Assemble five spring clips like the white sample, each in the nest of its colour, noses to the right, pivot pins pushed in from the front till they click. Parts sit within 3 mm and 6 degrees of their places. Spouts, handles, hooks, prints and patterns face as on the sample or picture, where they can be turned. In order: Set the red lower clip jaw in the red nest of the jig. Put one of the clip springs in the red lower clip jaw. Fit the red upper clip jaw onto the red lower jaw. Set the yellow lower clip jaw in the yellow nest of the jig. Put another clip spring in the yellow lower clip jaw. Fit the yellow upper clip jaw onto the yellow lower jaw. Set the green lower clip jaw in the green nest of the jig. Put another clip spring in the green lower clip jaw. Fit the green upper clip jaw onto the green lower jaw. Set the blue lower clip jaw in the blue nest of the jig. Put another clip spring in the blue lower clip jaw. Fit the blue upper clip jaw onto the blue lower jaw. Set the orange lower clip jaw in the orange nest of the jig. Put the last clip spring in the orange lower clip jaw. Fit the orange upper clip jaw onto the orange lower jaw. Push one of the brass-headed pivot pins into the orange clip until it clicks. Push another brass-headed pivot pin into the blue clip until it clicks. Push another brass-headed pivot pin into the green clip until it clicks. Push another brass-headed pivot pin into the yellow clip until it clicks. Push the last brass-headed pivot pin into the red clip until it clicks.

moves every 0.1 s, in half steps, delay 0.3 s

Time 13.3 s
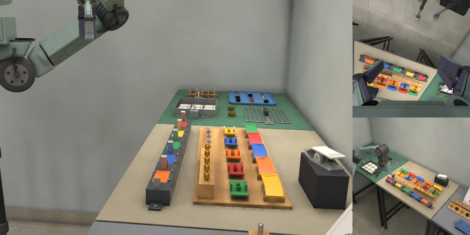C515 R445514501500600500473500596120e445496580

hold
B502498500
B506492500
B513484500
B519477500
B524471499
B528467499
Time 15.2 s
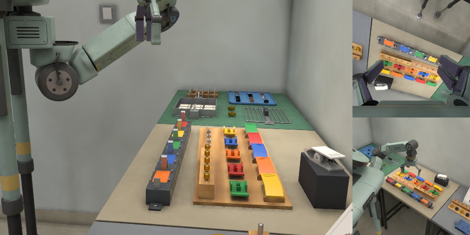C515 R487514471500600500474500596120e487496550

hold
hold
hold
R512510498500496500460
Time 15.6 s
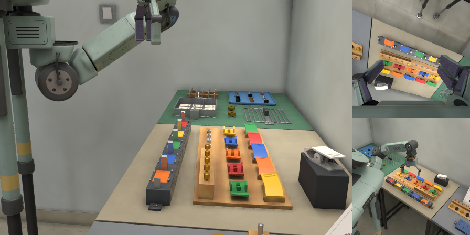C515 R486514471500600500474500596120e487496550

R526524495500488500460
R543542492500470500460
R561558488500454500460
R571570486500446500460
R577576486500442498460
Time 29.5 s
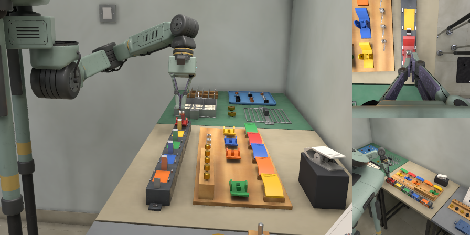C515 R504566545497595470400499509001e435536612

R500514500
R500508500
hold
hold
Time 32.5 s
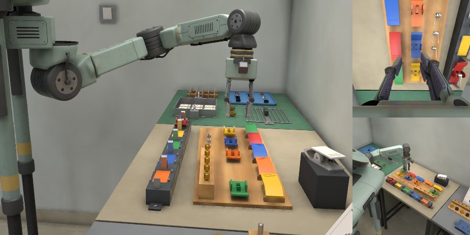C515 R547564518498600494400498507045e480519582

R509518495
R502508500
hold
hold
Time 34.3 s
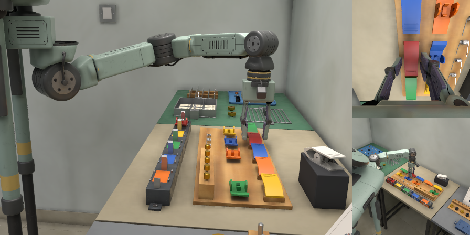C515 R556577512499600499400499507043e489524572

hold
hold
hold
hold
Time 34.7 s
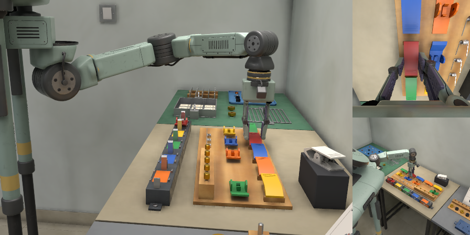C515 R556577512499600499400499507034e489524572

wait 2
R498484502
R491466505
R464452519
R437448531
R419452541
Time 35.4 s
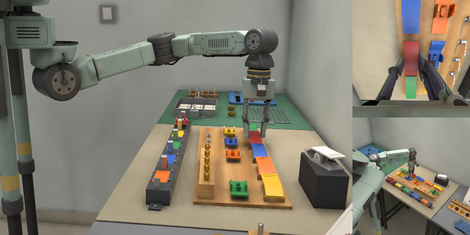C515 R556573513500600499400500507034e488523572

R411462546500502502500
R408470549
R406476549501502504500
R407484547
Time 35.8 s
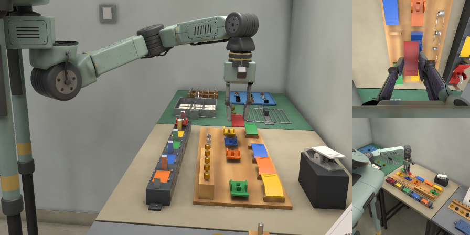C515 R540563521501600499400501507034e476517584

R407490547500502502500
R407500547
R413510544
R438522533
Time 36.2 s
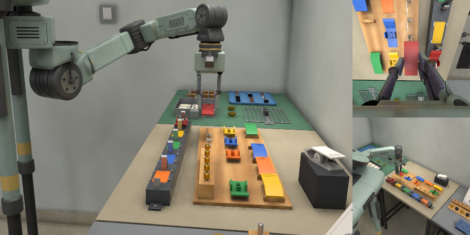C515 R519559531500600500400500509034e459515597

R468526516
R487518506500502502500
hold
hold
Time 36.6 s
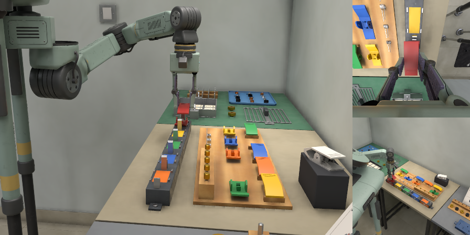C515 R506563538500600499400500509034e447519605

hold
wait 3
R500508500
R500516500
R500520500
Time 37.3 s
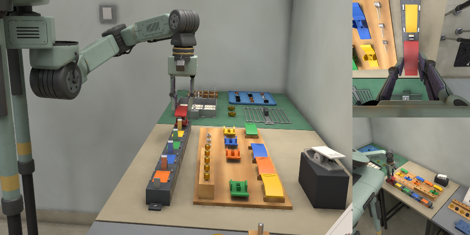C515 R505564538500600500400500510034e446519605

R500520500
R500518500
R500514500
R500508500
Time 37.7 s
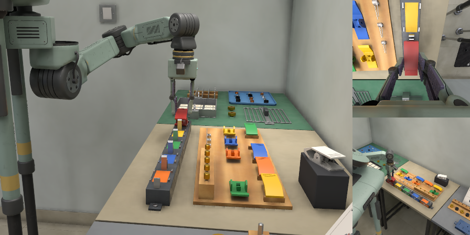C515 R505567538500600500400500510034e446521606

hold
hold
R500502500500500500511
hold
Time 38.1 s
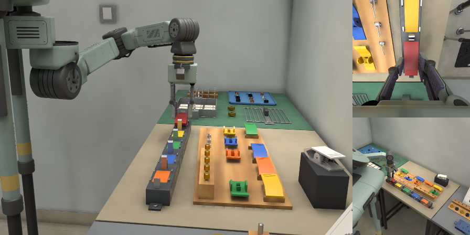C515 R505570538500600500400500510034e446522606

R500500500
hold
hold
hold
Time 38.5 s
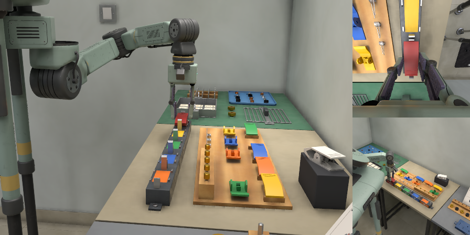C515 R505570538500600499400500510044e446522606

R500488500
R504476501
R522474501
R544478500500498500500
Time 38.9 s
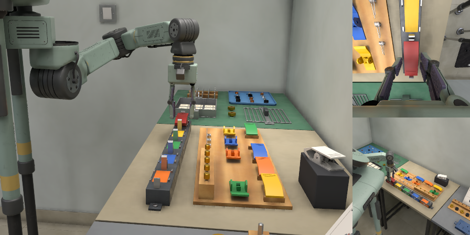C515 R505569538500600499400500510045e446522606

R571488501
R587500501500498500500
R591510502500498500500
R591516502
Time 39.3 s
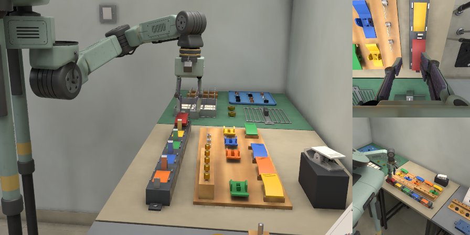C515 R514564539499600499400499509045e452519602

R587524502500498498500
R577528502
R553526501
R530524500
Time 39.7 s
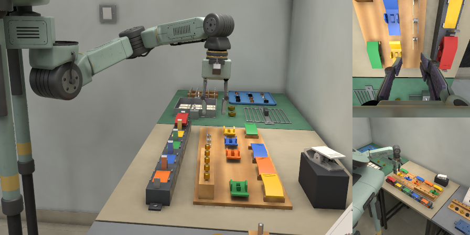C515 R534567539498600499400499507045e465521595

R510514499
hold
R500500500
hold
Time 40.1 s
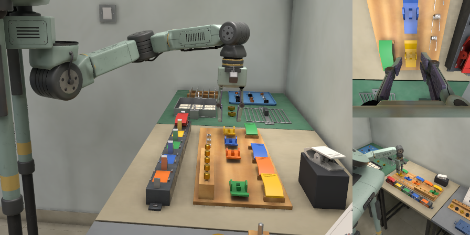C515 R542572539499600499400499507045e470523593

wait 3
R500508500
R500516500
R500526500
R498532500
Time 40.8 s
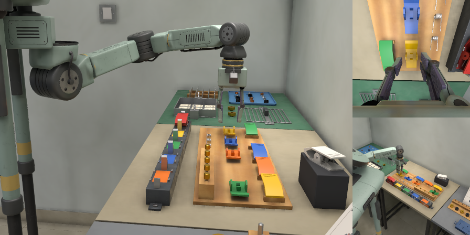C515 R542572539500600499400500507045e470524593

R500528500
R500518500
hold
R500502500
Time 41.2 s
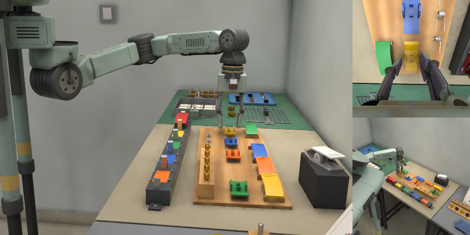C515 R542578539499600499400499507045e470527593

R500500500500498500460
R500500500500498500460
R500500500500500500460
R500500500500500500462
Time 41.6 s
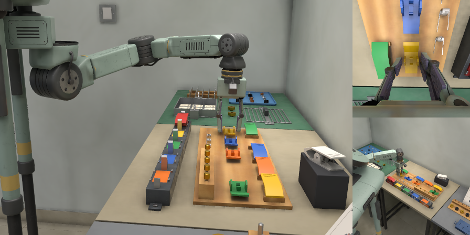C515 R542580539499600499400500507045e470527594

hold
hold
hold
hold
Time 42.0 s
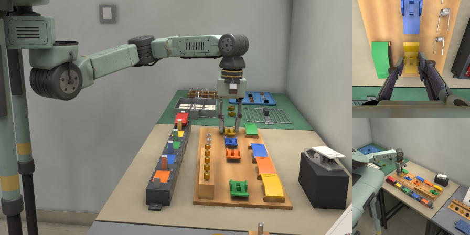C515 R542580539499600499400499506034e470527594

R498484498
R491464495
R467450480500502500500
R442446461
R427452449
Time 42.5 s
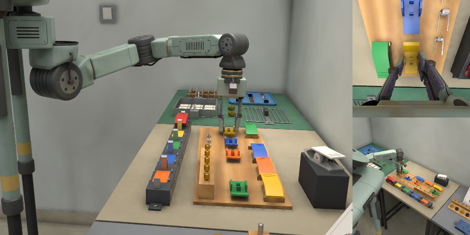C515 R542579539499600499400499506034e470527593

R418462446500502502500
R412470443
R411476441498502502500
R413484441498502502500
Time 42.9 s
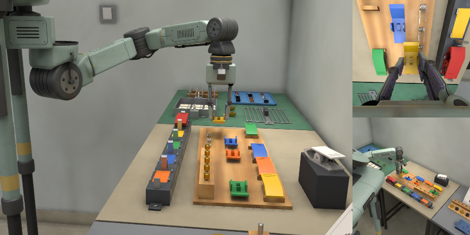C515 R531568532500600499400500507034e466520594

R418494446498502502500
R438504460
R462512475
R482510488
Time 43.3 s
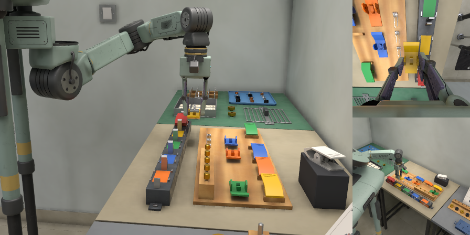C515 R509562518500600499400500509034e463514594

hold
hold
hold
hold
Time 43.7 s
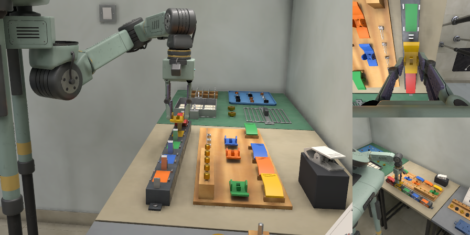C515 R502564513499600499400499509034e463514594

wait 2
R500518498
R500534498
R500536500
R500530500
